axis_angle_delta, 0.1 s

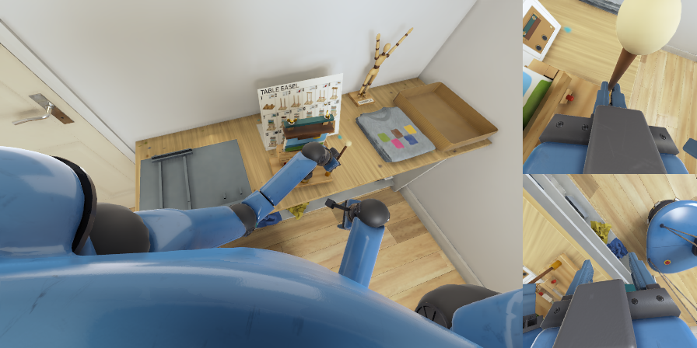R 360 -245 854, 25 -2 -97, -97 2 -25, 66. L 582 -196 880, 43 -53 -73, -78 -63 0, 8. Base. Camera 94 14 1558, 47 10 -88, 21 -98 0

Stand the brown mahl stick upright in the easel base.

right position: 0.0 0.0 0.0
left position: 0.0 0.0 0.3; gripper: 0.0
base: 0.0 0.0 0.0
